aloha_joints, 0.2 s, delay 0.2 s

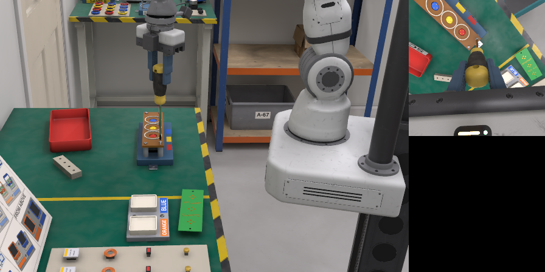R joints -11 6 122 0 51 -55, 449 73 238, 1 0 -100, -91 42 -1, 31. Torso joints 500. Base. Camera 135 1241 691, 15 -88 -45, -98 -19 4
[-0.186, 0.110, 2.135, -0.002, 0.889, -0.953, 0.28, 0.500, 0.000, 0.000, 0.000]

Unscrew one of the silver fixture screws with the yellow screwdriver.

[-0.179, 0.112, 2.132, 0.001, 0.890, -0.021, 0.00, 0.500, 0.000, 0.000, 0.000]
